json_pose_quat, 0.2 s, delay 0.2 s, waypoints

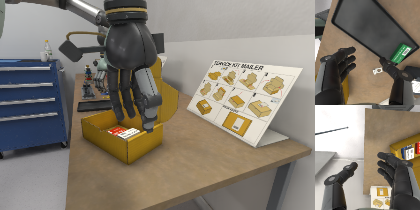R 371 -344 199, 11 1 -99, -5 100 0, 49, tips 0 -34 145, 23 32 146, 0 33 147, -23 33 147. L 457 274 119, -1 -3 -100, 90 43 -2, 59, tips 0 39 145, 23 -37 146, 0 -37 146, -23 -37 146. Base. Camera 264 -607 310, 46 83 -31, 88 -47 3
{"right": {"position": [0.371, -0.344, 0.199], "rotation": [0.055, -0.025, 0.998, 0.001], "gripper": 0.049, "thumb": [0.000, -0.034, 0.145], "index": [0.023, 0.032, 0.146], "middle": [0.000, 0.033, 0.147], "ring": [-0.023, 0.033, 0.147]}, "left": {"position": [0.457, 0.274, 0.119], "rotation": [0.002, 0.534, 0.845, -0.014], "gripper": 0.059, "thumb": [0.000, 0.039, 0.145], "index": [0.023, -0.037, 0.146], "middle": [0.000, -0.037, 0.146], "ring": [-0.023, -0.037, 0.146]}, "base": [0.000, 0.000, 0.000]}

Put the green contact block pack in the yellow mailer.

{"right": {"position": [0.370, -0.343, 0.199], "rotation": [0.055, -0.025, 0.998, 0.002], "middle": [0.000, 0.032, 0.147]}, "left": {"position": [0.561, 0.317, 0.103], "rotation": [-0.001, 0.640, 0.768, -0.005], "thumb": [0.000, 0.040, 0.144], "middle": [0.000, -0.038, 0.146]}}
